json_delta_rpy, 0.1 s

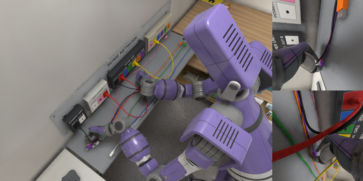R 544 -148 19, -5 -75 -66, 100 -7 0, 8, tips 15 30 124, 15 63 125, 6 43 75, -10 40 66. L 548 366 25, 7 75 -65, -100 9 -1, 8, tips 15 -30 125, 15 -62 125, 6 -44 74, -10 -40 66. Base. Camera 100 543 1077, 35 -45 -82, -82 -58 -3

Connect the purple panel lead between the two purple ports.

{"right": {"position": {"x": 0.4, "y": -1.0, "z": -1.4}}, "left": {"position": {"x": -0.8, "y": 0.6, "z": -1.2}}}
